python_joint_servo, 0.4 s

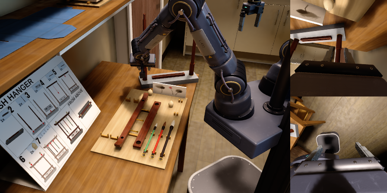R joints -1 2 7 106 -21 76 13, 369 -249 1039, 0 0 -100, 0 -100 0, 110. L joints 46 17 16 113 35 31 -101, 465 330 913, 53 -39 -75, 58 81 -1, 35. Torso joints 471. Base. Camera -481 884 1498, 71 -42 -57, -51 -86 -1
right.servo_j([-0.009, 0.038, 0.116, 1.843, -0.362, 1.324, 0.227])
right.gripper.move(0.110)
left.servo_j([0.804, 0.290, 0.274, 1.965, 0.619, 0.548, -1.760])
left.gripper.move(0.035)
torso.move(0.471)
base.move(0.000, 0.000, 0.000)

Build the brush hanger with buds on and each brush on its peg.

right.servo_j([-0.009, 0.040, 0.116, 1.842, -0.362, 1.323, 0.227])
left.servo_j([0.646, 0.188, 0.140, 2.064, 0.424, 0.481, -1.298])
left.gripper.move(0.024)
